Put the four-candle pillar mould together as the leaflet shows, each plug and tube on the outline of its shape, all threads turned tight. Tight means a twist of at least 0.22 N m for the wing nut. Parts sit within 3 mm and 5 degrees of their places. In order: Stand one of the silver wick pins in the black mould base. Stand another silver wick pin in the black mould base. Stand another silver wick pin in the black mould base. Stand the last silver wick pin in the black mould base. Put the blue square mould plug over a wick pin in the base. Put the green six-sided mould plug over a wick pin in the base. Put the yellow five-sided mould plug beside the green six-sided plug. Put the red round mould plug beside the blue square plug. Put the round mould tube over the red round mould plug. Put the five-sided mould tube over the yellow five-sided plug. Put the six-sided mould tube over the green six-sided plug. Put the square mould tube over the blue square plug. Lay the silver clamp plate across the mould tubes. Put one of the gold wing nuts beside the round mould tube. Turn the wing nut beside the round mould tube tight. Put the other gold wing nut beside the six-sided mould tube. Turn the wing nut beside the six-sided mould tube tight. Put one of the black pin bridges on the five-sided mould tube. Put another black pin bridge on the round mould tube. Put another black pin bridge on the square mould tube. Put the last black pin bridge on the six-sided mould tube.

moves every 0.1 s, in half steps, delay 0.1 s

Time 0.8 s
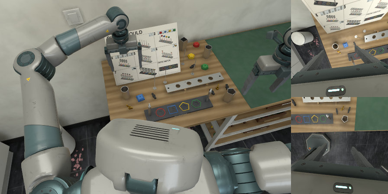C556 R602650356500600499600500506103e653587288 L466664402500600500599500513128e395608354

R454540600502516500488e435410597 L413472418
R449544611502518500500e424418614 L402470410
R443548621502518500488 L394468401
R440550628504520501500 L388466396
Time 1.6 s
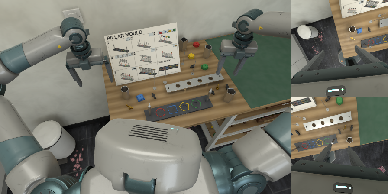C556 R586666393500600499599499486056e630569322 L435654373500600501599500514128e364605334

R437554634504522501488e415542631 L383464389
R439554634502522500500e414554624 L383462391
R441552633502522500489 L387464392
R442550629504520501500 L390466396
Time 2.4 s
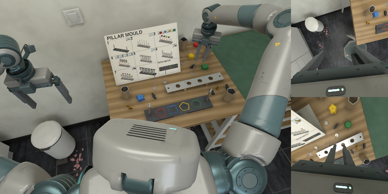C556 R566683433500600499594499465027e600583359 L400644340500600501599500514128e337607294

R489512535502506500500e486548526 L474488470
L488492484
R499500506502502500497
L499498496
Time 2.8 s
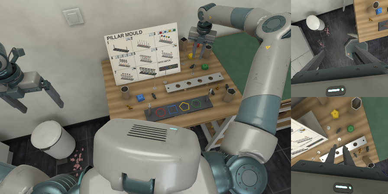C556 R564685439500600499593500462024e597592365 L395642336500600500599500513128e334608287

hold
hold
hold
R502498498
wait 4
R503496496 L503496496
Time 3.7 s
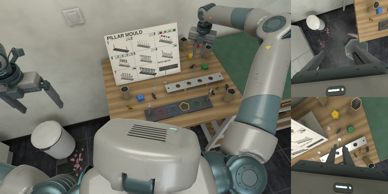C556 R564685439500600500593500462024e597591365 L395642335500600500599500514128e334608286

hold
hold
hold
R500508498
R500522500
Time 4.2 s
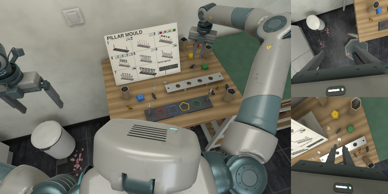C556 R564685439500600500593500462024e598591364 L395642335500600500599500514128e334608287

R500536500
R502544500
R502540498
R503530496
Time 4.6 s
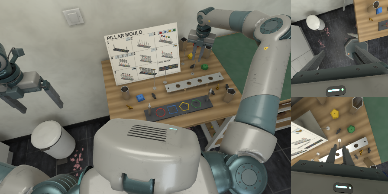C556 R564690439500600500593500462024e597594366 L395642335500600500599500514128e334608287

R501516496
hold
hold
hold
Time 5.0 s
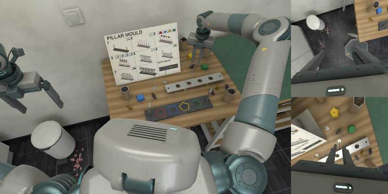C556 R564694439500600500593500462024e597595366 L395642335500600500599500513128e334608287

R502498498500500500476
hold
hold
hold
hold
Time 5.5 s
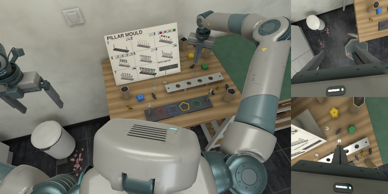C556 R564694439500600500593500462002e597596366 L395642335500600500599500514128e334608287

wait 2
R499484496
R498464486
R498440459500502500500
R497426425500506500500
R493436386500510500500
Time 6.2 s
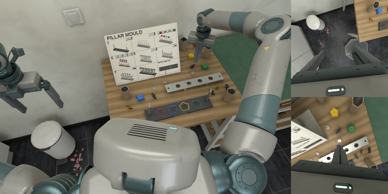C556 R564688436500600500592500462002e600589362 L395642335500600500599500513128e334608287

R492458357500512500500
R490482339498512500500e566446427
R489496332498512502500
R489504334496512501500
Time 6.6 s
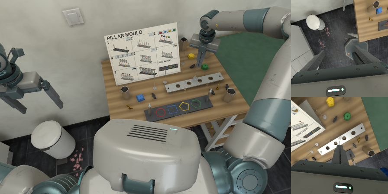C556 R563681417501600501590500456002e609580353 L395642335500600500599500514128e334608286

R490512343496512501500
R491522363496510499500
R493530390498508500500
R494530422
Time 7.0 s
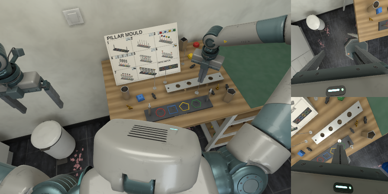C556 R561683389501600500587500450002e618574341 L395642335500600500599500514128e334608287

R497528451
hold
R500508488
R501502494
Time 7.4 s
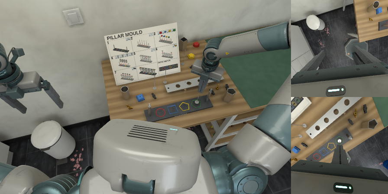C556 R560688382501600500586499449002e619574340 L395642335500600500599500514128e334608287

hold
hold
hold
R500508500500502502500
R500516500502502502500
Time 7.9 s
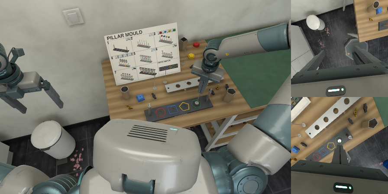C556 R560688381500600500586499449002e619574341 L395642335500600500599500513128e334608287

R502520500
R502520500
hold
R500506498
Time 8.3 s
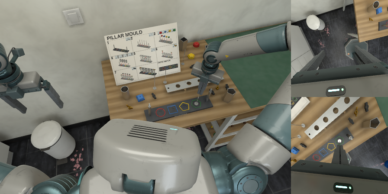C556 R561691382500600500585500448002e619576342 L395642335500600500599500514128e334608287

hold
hold
R500500498500500500520
hold
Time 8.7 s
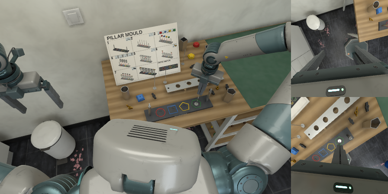C556 R560692382500600500586500448006e619576342 L395642335500600500599500514128e334608287

hold
hold
R500494498
R500480498
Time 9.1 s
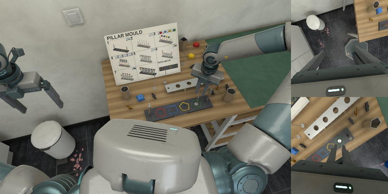C556 R560692382500600500585500448022e618576342 L395642335500600500599500514128e334608287

R503458496500500500504
R507420493
R512384486500500500511
R524358473
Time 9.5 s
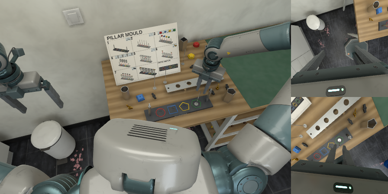C556 R561681381500600500585501448037e621572336 L395642335500600500599500513128e334608287

R536348461500500500512
R544346452
R548346449498500500512e547480402
R550348449
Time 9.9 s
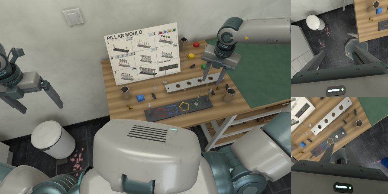C556 R567656375499600501585501448061e629566319 L395642335500600500599500514128e334608287

R548354449498500500507
R543370454
R536392461
R527420472
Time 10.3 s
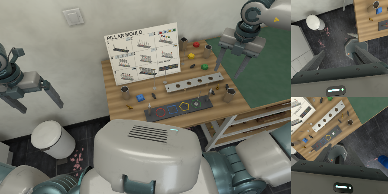C556 R575634368499600501585501448068e635564306 L395642335500600500599500514128e334608287

R519446481498500498500 L500498498
hold
R505486493500500498503
hold
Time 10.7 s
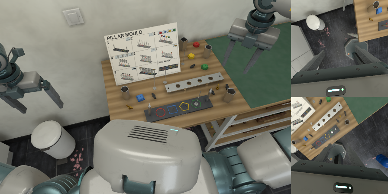C556 R577628365500600500586501448069e635564303 L395642335500600500599500514128e334608287

R501498496500500500500
hold
hold
hold
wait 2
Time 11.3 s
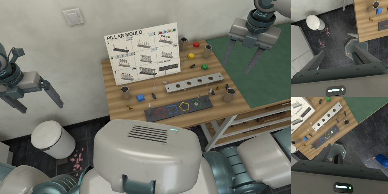C556 R577627365500600500586500448071e635563303 L395642335500600500599500514128e334608287

hold
R503498496
R507498497
R515500494500504500500
R523502493502506500500
R532504491502508500500e517514480
R540506488502508500500e520516475
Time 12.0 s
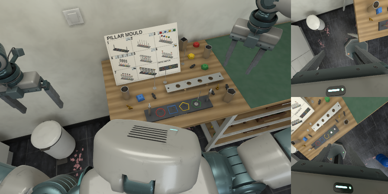C556 R580628365499600500584501446071e638565301 L395642335500600500599500514128e334608287

R547510485502510500500e523520471
R551512482502512500500e529528468
R556516480502514502500e532536464
R558522479502514502500e534542463
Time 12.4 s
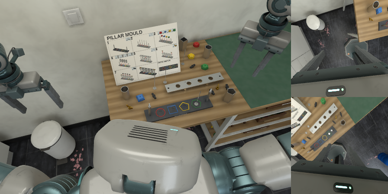C556 R586629363499600502582502442071e641568297 L395642335500600500599500514128e334608287

R560526477499516504500e536548463
R559532475499516504500e538554463
R557538474499514504500e538560465
R553544474499514504500e537568467
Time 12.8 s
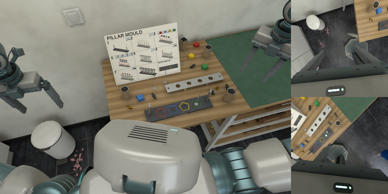C556 R597634359496600502575504434071e649579288 L395642335500600500599500514128e334608287

R546550475497512506500e536574473
R540554476497510506500e534578479
R532560479497508506500
R523562481497506506500
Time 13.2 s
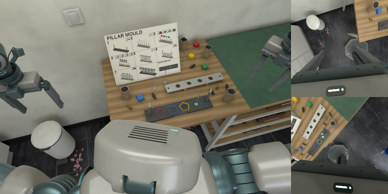C556 R605643356493600501571506429071e656593284 L395642335500600500599500514128e334608287

R514566486497504506500e524588504
R503566492495502505500e520586515
R495566495495500505500e517590521
R486564500495498503500e511586532
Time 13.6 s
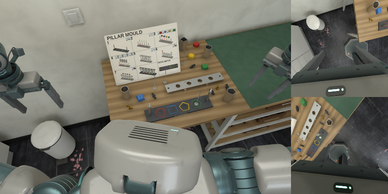C556 R607654354489599500569507428071e659608285 L395642335500600500599500513128e334608287

R477560505497494504500e508590540
R470556510498492502500e502586551
R466550513498490500500
R461546516498488498500e493574562
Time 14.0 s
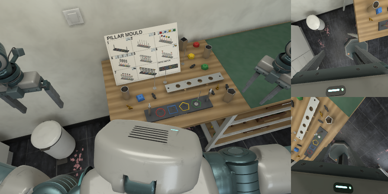C556 R604664355487599497571508430071e660621292 L395642335500600500599500514128e334608287

R457540518500488498500e490564567
R454534521501486496500e484554566 Le500500500
R454528521501486496500e483542568
R454522523503486494500e479536570
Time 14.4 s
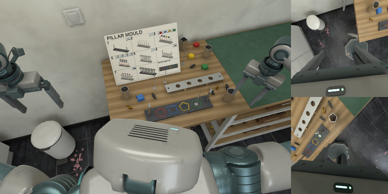C556 R598670358488599496575506434071e659628299 L395642335500600500599500514128e334608287

R456516524503486492500e480528568
R458512520503486492500e476520565
R463508519503488492500e474516563
R465506517503488492500e480510554
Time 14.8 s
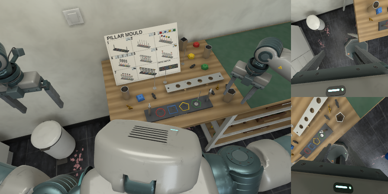C556 R590674363493600497581504441071e654634312 L395642335500600500599500513128e334608287

R469504516505490493500e478506549
R474502514505490493500e481500542
R478500513503492492500
R482498509503494494500
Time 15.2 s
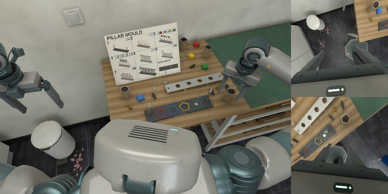C556 R585675365497600498584502445071e652634318 L395642335500600500599500514128e334608287

R487498506503494496500
R491498505
hold
hold
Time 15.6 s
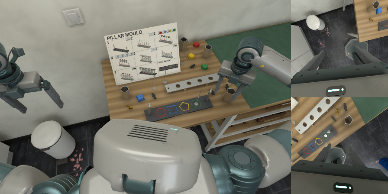C556 R583675367500600500586500448071e650635322 L395642335500600500599500514128e334608287

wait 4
R498498498
hold
hold
hold
R489500508500500498497e493500517
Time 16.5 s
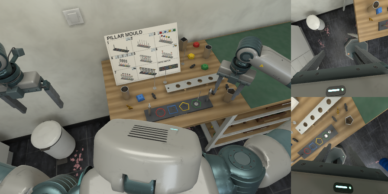C556 R582675367499600500586500449071e649635323 L395642335500600500599500514128e334608287

R475502520500502498492e482502536
R451506543e464498565
R427510566500504500493e446492589
R406514583500504500500e431480605
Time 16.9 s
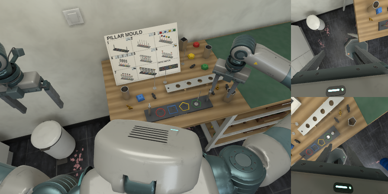C556 R576676373500600500585500448056e644635331 L395642335500600500599500514128e334608287

R395514593500506500493e416480613
R390514598e410474610
R388514600502506500494e401478606
R387516602e391488603
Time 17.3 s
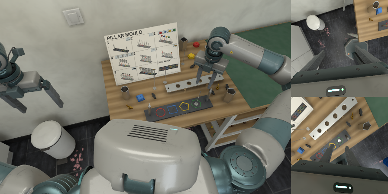C556 R558679389500600499584499445043e630631349 L395642335500600500599500514128e334608287

R387516602504506501493e384498598
R387518602502506500500e379504591
R388518600502506500494
R392516597502506500500
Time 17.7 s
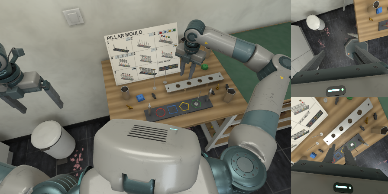C556 R539681406501600499582499442030e611630364 L395642335500600500599500513128e334608287

R399516590504504501496
R413514578504504501500
R429510564
R448508547502502500500
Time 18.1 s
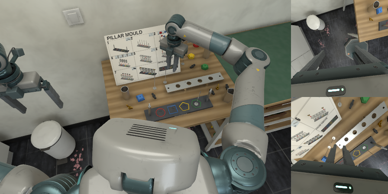C556 R524684420501600499580499440026e593631373 L395642335500600500599500514128e334608286

R467506531502502500500
R483502516
R493500505
hold
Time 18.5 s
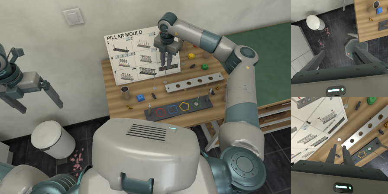C556 R519685424501600500580499440026e587631375 L395642335500600500599500513128e334608286

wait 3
R504498499
R506498499
hold
hold
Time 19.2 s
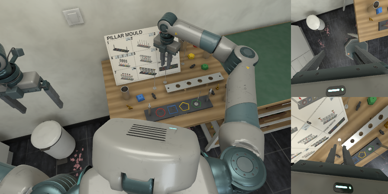C556 R519685424501600500580499440026e587631375 L395642335500600500599500514128e334608286

hold
hold
R502510498500500502500
R502522498
R502536498
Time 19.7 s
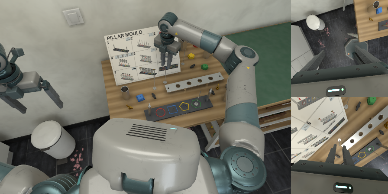C556 R519686424501600500580500440026e588632375 L395642335500600500599500514128e334608286

R502544498
R500540498
R500530498
R500516498
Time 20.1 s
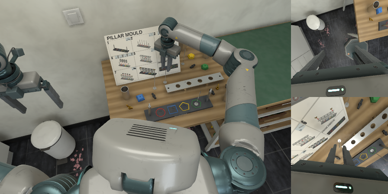C556 R519692424500600500580500440026e588635375 L395642335500600500599500514128e334608286

hold
hold
R502498498500500500474
hold
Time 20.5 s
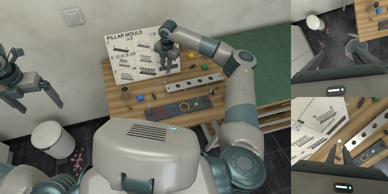C556 R519694424500600500580500440026e588636375 L395642335500600500599500514128e334608286

hold
hold
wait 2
R503484496
R503466490
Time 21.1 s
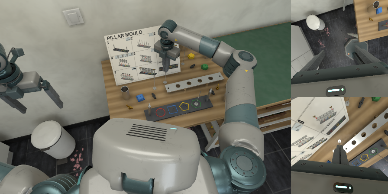C556 R519694424500600500580500440002e588636375 L395642335500600500599500514128e334608286

R507440471502502502500
R508426445500506502500
R515438405500508500500
R519460375500512500500e562474475
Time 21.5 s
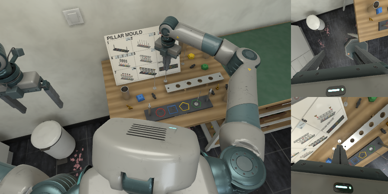C556 R520686421500600500579501439002e591632374 L395642335500600500599500513128e334608286

R522484354498512500500e569472470
R524496346496514499500e570478468
R524506346496512501500
R520514353496512501500
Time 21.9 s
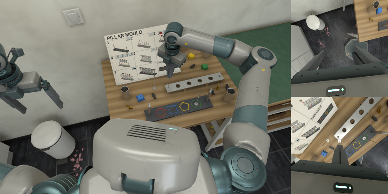C556 R523682396500600501574501433002e604627368 L395642335500600500599500514128e334608286

R519524377496510499500
R515530403496508499500
R510532433498506500500
R506526458
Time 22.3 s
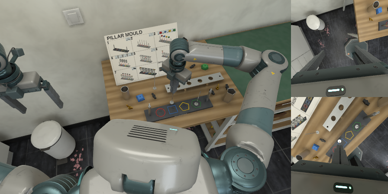C556 R526685377500600500570500429002e610630365 L395642335500600500599500514128e334608287

R503516478
R502508488
hold
hold
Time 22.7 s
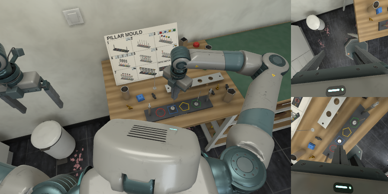C556 R527688374500600500570500428002e610631364 L395642335500600500599500514128e334608287

hold
R502508498
R502516498
R502520498
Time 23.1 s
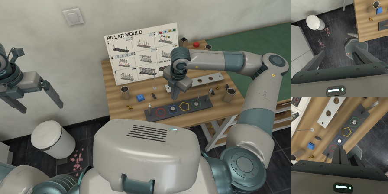C556 R527690373500600500570500428002e611632364 L395642335500600500599500513128e334608287

R502518498
hold
hold
hold
